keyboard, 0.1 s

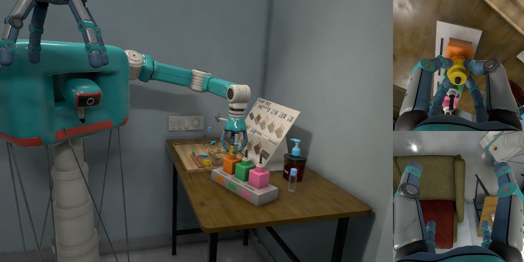R -193 6 410, 0 100 0, 54 0 84, 126, tips 0 -73 123, 72 0 123, 0 72 123, -72 0 123. L 155 336 1017, -2 100 -1, -2 1 100, 27, tips 0 19 122, 20 0 122, 0 -21 122, -20 0 122. Base. Camera 1222, 1 26 97, 100 -3 0

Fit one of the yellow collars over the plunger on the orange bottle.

L> f1 x15
